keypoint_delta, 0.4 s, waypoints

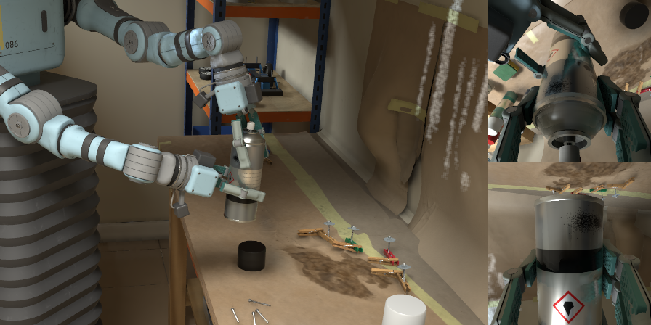R 34 525 1260, 84 35 41, -44 1 90, 64. L 35 454 1257, 28 94 -17, 31 7 95, 65. Camera 785, 2 35 94, 100 -5 0

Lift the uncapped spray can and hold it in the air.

R500499500496501508505501491 L500500500496498491502500511
